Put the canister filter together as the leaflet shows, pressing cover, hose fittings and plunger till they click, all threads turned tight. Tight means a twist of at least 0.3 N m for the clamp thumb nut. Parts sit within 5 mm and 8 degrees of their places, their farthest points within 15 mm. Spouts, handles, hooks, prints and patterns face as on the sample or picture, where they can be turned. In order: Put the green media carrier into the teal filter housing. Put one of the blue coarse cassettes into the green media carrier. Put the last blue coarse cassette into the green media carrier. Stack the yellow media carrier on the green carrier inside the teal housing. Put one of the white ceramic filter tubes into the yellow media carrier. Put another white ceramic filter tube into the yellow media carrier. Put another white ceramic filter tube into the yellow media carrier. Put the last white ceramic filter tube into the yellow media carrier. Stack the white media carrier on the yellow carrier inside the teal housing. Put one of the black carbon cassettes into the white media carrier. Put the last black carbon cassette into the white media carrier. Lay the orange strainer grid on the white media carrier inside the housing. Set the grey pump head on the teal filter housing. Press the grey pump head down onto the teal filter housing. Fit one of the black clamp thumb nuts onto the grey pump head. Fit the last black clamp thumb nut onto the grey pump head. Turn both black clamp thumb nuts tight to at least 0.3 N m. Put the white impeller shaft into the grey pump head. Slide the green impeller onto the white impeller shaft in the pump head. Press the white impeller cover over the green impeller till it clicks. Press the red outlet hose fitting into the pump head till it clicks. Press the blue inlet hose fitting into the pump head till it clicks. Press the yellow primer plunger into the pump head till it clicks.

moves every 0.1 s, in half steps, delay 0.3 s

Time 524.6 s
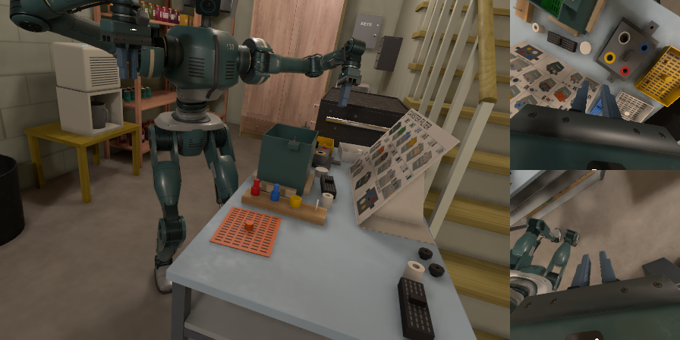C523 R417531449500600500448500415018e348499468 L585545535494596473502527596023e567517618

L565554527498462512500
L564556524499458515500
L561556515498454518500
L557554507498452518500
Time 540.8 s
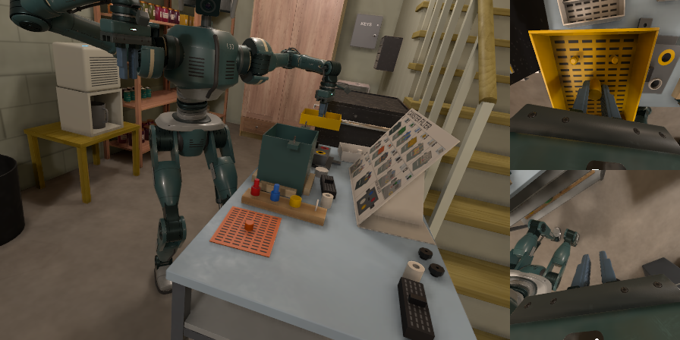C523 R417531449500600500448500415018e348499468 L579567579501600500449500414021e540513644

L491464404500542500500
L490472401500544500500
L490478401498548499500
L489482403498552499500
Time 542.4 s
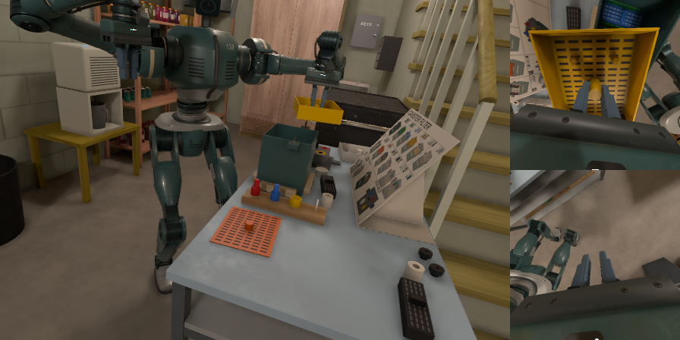C523 R417531449500600500448500415018e348499468 L552545503501600500406500533021e578514569

L461538461e486514455
L483536483e493512483
L495522496499500502500
hold
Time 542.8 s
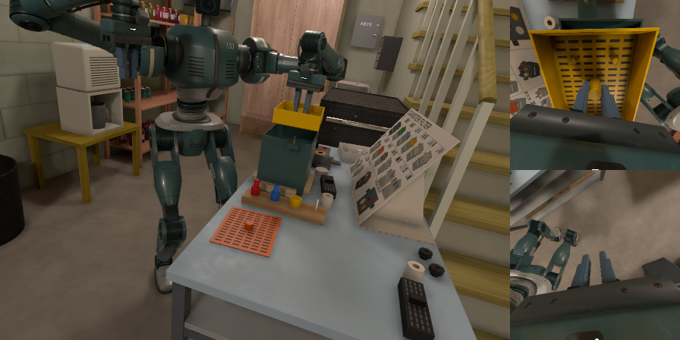C523 R417531449500600500448500415018e348499468 L537550488501600500415501552021e574513550

L500496500
hold
L500502500
L500510500
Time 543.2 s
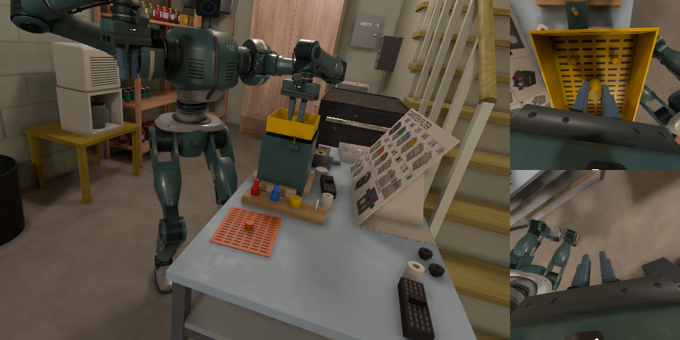C523 R417531449500600500448500415018e348500468 L534555485500600500415501553021e573515548

L502518501498500499500
L502522501
L500526500
L499540502
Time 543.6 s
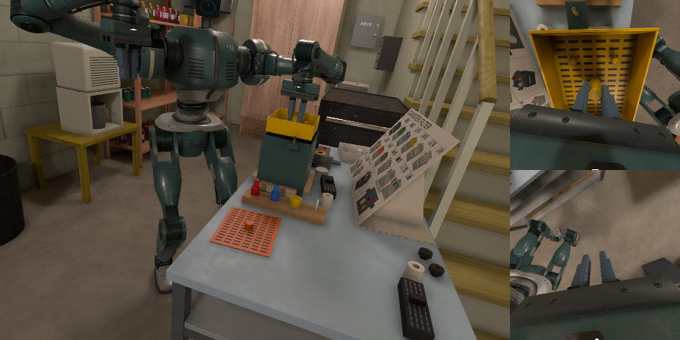C523 R417531449500600500448500415018e348500468 L534555485500600500415501553021e573515548

L500554500
L500564500
L500566500
L500566500
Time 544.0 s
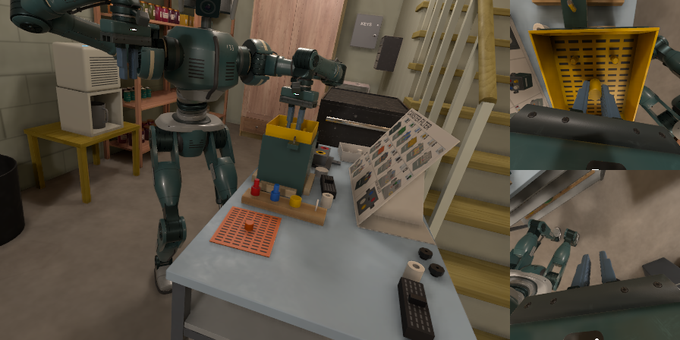C523 R417531449500600500448500415018e348500468 L534562485501600499415501553021e574518549

L500564500
L500558500
L500546500
L500532500
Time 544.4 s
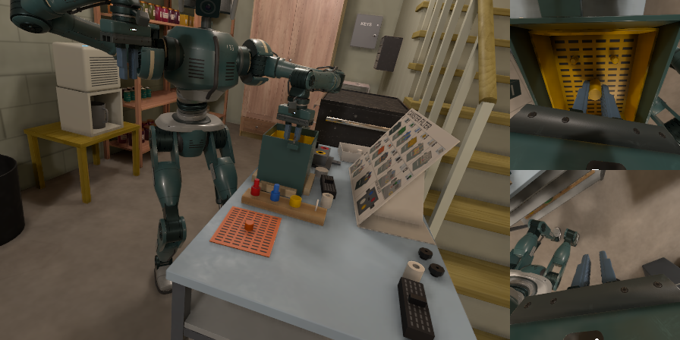C523 R417531449500600500448500415018e348500468 L534577485501600499415501553021e574525550

L500520500
L500510500
hold
hold
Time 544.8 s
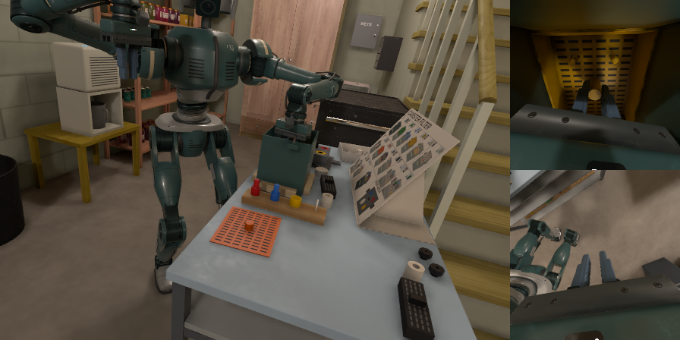C523 R417531449500600500448500415018e348500468 L535587485501600499415501553021e573529550

L500502500500500500510
L500502500500500500507
hold
hold
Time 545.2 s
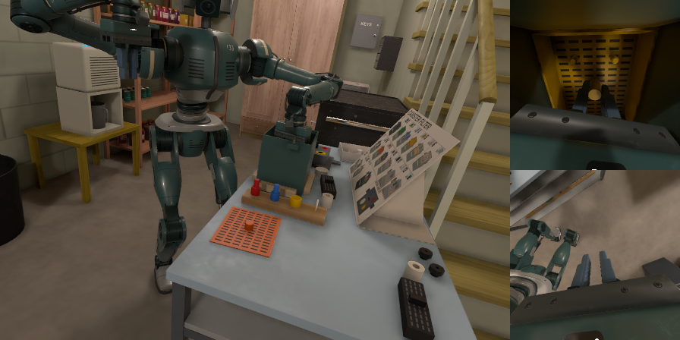C523 R417531449500600500448500415018e348500468 L534589485500600499415501553021e573530550

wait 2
L500482500
L500460500
L503434499
L506416496
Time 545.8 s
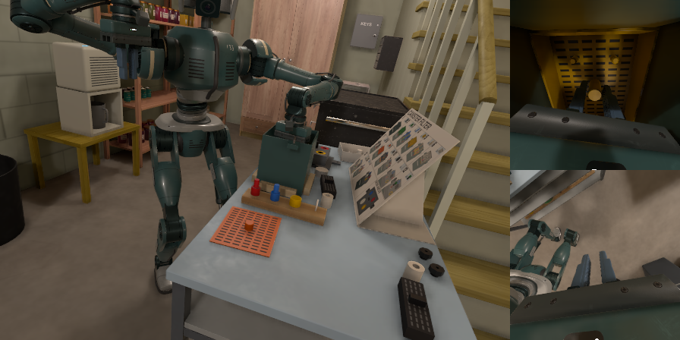C523 R417531449500600500448500415018e348500468 L534589485500600499415501553028e573530550

L512406485498498499500e499456491
L521404471496496501516e496454486
L535416455495494502500e496462482
L548434441493492502500e491472478
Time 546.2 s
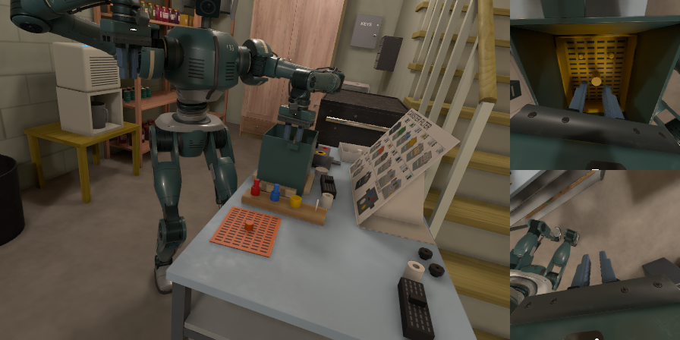C523 R417531449500600500448500415018e348500468 L535573484501600499415501553028e574525550

L557456427489490502500
L562480420486488504500
L565510417483486505500
L562536420483486507500
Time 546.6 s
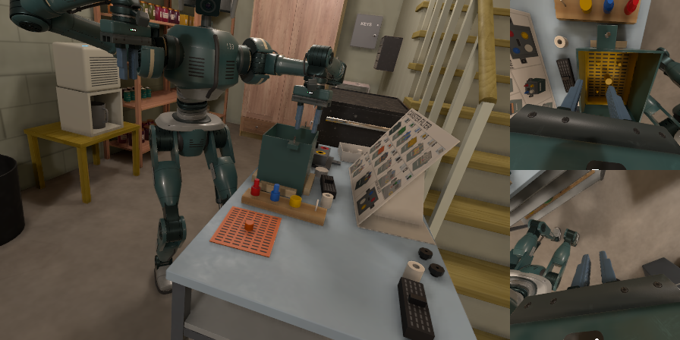C523 R417531449500600500448500415018e348499468 L544556473499600494413502548044e573516546

L551562433483486507500
L539582448483484507500
L528598463483486507500
L519604475485488506500
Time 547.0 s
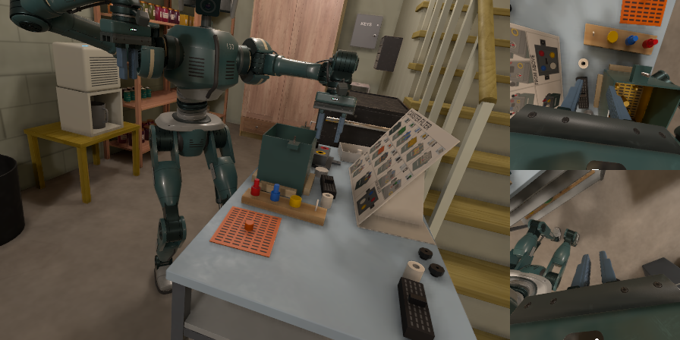C523 R417531449500600500448500415018e348499468 L557559456495598482408503539044e570518540

L512604485490490505500
L506596489490492505500
L502572494492494504500
L503548499
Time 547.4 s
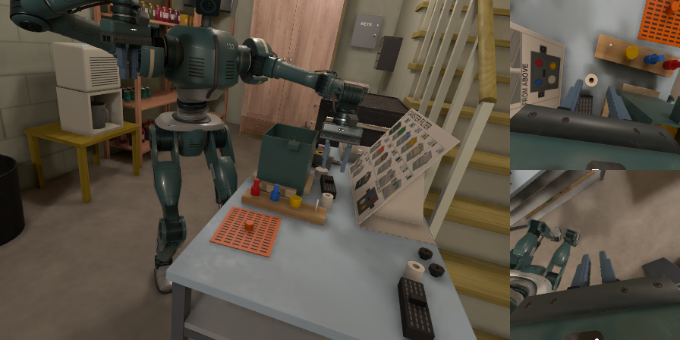C523 R417531449500600500448500415018e348499468 L563580449493596471404501529044e569528540

L498522499498498499500
L497508501
hold
hold
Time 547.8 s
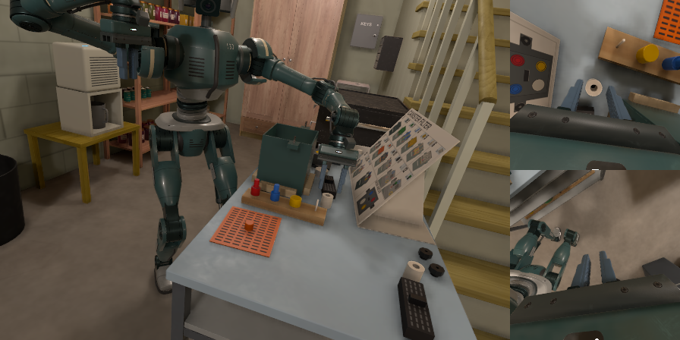C523 R417531449500600500448500415018e348499468 L563594447492594467403500526044e568536541

L500510500
L502520501499500502500
L502526501
L500526500
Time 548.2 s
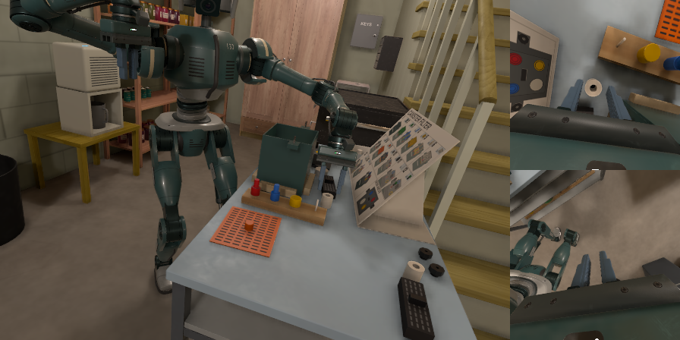C523 R417531449500600500448500415018e348499468 L563594447492594467403501525044e568536541

L498522499
L500516500
L500510500
hold
